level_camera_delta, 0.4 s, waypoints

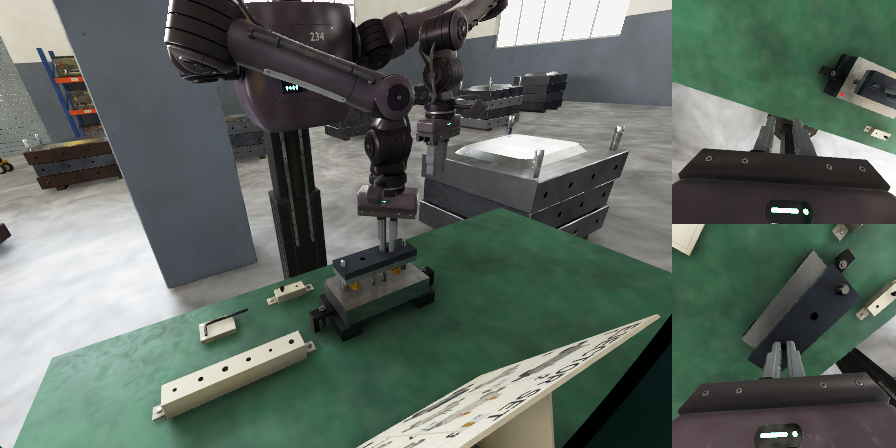R 84 334 550, 0 100 0, -95 0 31, 8. L 228 236 733, 0 100 0, -76 0 -65, 25. Base. Camera 481, -3 45 89, 100 7 0

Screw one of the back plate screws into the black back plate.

R499503500500599500492 L500500500 B500500500
